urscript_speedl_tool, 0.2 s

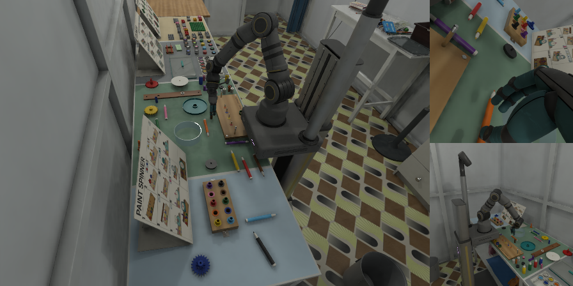R 28 771 919, -1 100 -2, -6 -2 -100, 28, tips 12 19 104, 20 60 106, 6 60 105. Base. Camera 858, 4 74 67, 100 -5 0

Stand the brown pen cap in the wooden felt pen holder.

speedl(in_tool([-0.012, -0.098, 0.002, 0.04, 0.01, 0.31]), a=5)
rq_move(166)
set_thumb([0.000, 0.000, 0.000])
set_index([0.000, 0.000, 0.000])
set_middle([0.000, 0.000, 0.000])
set_base([0.000, 0.000, 0.00])
